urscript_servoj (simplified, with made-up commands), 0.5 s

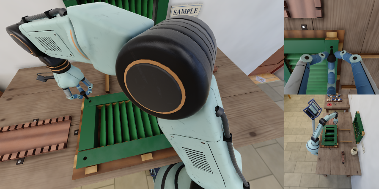R joints -49 24 73 -8 76 81, 365 407 125, 0 0 -100, 86 -50 0, 18, tips 0 -17 146, 15 8 146, -15 8 146. Torso joints 194. Base. Head -11 56. Camera 46 196 517, 55 -11 -83, -19 -98 0
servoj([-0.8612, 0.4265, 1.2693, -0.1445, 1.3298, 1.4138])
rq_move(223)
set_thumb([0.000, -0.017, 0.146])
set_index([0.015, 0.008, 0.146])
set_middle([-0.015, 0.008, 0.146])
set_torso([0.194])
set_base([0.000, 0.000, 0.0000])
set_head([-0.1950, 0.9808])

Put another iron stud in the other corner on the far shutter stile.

servoj([-0.8576, 0.4283, 1.2879, -0.1438, 1.3072, 1.4126])
rq_move(249)
set_thumb([0.000, -0.001, 0.137])
set_index([-0.005, -0.002, 0.133])
set_middle([0.005, -0.003, 0.133])
